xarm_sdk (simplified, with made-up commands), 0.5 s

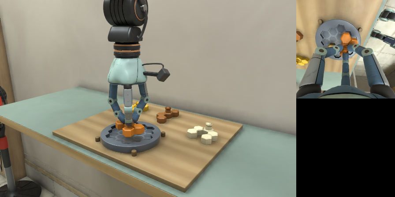R 456 72 80, -1 0 -100, -96 28 1, 11, tips 0 -16 146, 11 6 146, -10 6 146. Camera 56 -319 303, 74 61 -30, 63 -77 -1
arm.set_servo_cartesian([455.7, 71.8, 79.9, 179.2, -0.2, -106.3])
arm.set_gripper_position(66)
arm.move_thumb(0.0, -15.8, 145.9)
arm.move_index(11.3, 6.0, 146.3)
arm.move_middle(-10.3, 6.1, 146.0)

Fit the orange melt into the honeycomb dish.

arm.set_servo_cartesian([453.5, 72.5, 75.8, 179.2, -0.2, -110.4])
arm.set_gripper_position(0)
arm.move_thumb(0.0, -4.2, 140.0)
arm.move_index(-5.7, -3.1, 136.3)
arm.move_middle(5.4, -2.6, 136.2)
